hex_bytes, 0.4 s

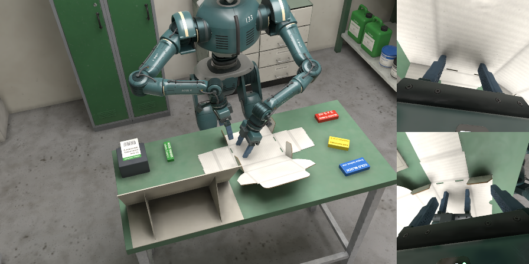R 42 1196 1217, 19 97 -16, -28 21 94, 110. L 109 1285 1183, -37 92 -11, 30 0 -95, 68. Base. Camera 2122, -4 70 71, 100 6 0

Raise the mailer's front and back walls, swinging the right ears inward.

7FC8137F280D8107FF00080080080080080080061C800800800
